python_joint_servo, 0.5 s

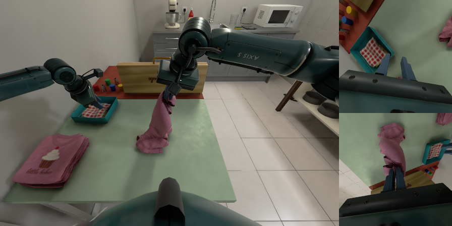R joints 98 25 -84 101 -95 78 78, 485 3 1083, 30 27 -91, -4 96 27, 6. L joints 91 59 -95 94 78 -64 -23, 569 313 980, 41 -6 -91, -81 -49 -33, 30. Torso joints 414. Base. Head 0 43. Camera 112 0 1347, 73 0 -68, 0 -100 0
right.servo_j([1.708, 0.429, -1.470, 1.764, -1.663, 1.356, 1.364])
right.gripper.move(0.006)
left.servo_j([1.596, 1.022, -1.667, 1.644, 1.365, -1.121, -0.395])
left.gripper.move(0.030)
torso.move(0.414)
base.move(0.000, 0.000, 0.000)
head.move(-0.001, 0.752)

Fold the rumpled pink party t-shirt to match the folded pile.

right.servo_j([1.587, 0.610, -1.514, 1.851, -1.691, 1.279, 1.259])
right.gripper.move(0.005)
left.servo_j([1.618, 0.991, -1.682, 1.711, 1.369, -1.191, -0.036])
left.gripper.move(0.033)
